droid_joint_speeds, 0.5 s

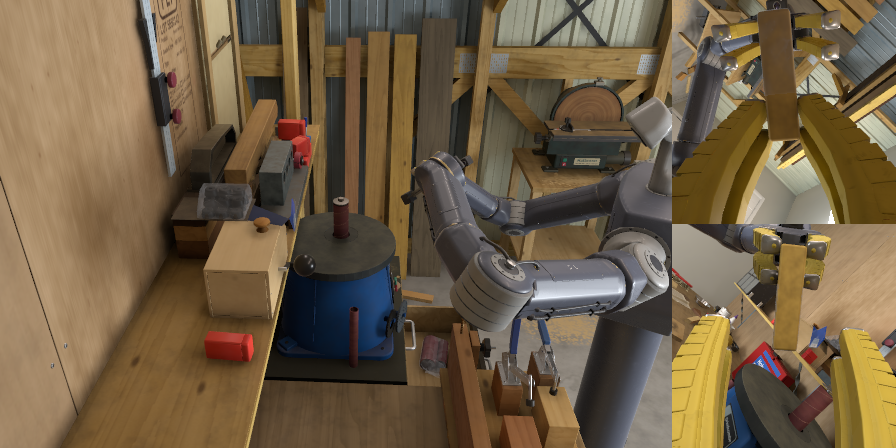R joints 51 17 -38 102 -62 54 -113, 527 85 1298, -21 92 34, 76 -6 65, 85. L joints -50 118 70 125 -45 34 95, 480 122 1359, 24 -90 -37, 76 -6 65, 22. Camera 60 1378 1972, 44 -75 -50, -87 -50 -1

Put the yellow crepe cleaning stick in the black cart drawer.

[0.07, -0.10, -0.08, 0.00, -0.07, -0.14, 0.12, 0.49, 0.00, 0.00, 0.00, 0.00, 0.00, 0.00, 0.00, 0.97]
